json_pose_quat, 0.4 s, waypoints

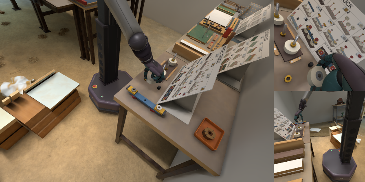R 513 -110 903, 1 0 -100, 74 67 1, 49, tips 15 15 124, 24 79 125, 6 78 125, -10 41 57, -22 41 53. Base. Camera 790 -553 1412, -39 49 -78, 62 77 17
{"arm": {"position": [0.513, -0.110, 0.903], "rotation": [0.003, 0.408, 0.913, 0.002], "gripper": 0.049, "thumb": [0.015, 0.015, 0.124], "index": [0.024, 0.079, 0.125], "middle": [0.006, 0.078, 0.125], "ring": [-0.010, 0.041, 0.057], "little": [-0.022, 0.041, 0.053]}, "base": [0.000, 0.000, 0.000]}

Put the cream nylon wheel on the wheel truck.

{"arm": {"position": [0.486, -0.008, 0.946], "rotation": [-0.001, 0.415, 0.910, 0.002], "gripper": 0.034, "thumb": [0.016, 0.036, 0.120], "index": [0.023, 0.066, 0.124], "middle": [0.006, 0.067, 0.122], "ring": [-0.011, 0.043, 0.056], "little": [-0.022, 0.042, 0.051]}}
